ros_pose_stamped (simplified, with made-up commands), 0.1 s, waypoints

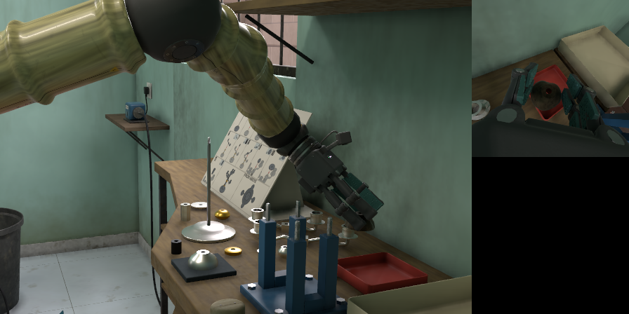R 942 -264 944, 51 -57 -64, -74 -67 1, 56. Camera 282 -1122 1259, 41 89 -20, 91 -41 1
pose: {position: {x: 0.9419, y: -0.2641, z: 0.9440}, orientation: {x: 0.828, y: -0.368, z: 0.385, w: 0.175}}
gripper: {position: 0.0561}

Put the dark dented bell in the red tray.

pose: {position: {x: 0.9624, y: -0.3019, z: 0.8938}, orientation: {x: 0.813, y: -0.399, z: 0.381, w: 0.186}}
gripper: {position: 0.0503}
